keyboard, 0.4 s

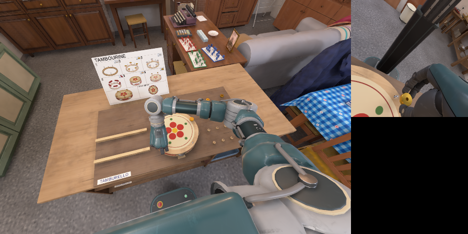R -56 616 224, -1 100 0, 12 0 -99, 17, tips 16 29 124, 24 62 125, 7 61 125, -10 43 56, -22 42 51. Base. Camera 723, 0 84 54, 100 0 0

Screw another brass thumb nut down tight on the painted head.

> d8 f4 s5 q4 x15 thumb 0 -5 2 index 0 4 2 middle -1 4 1
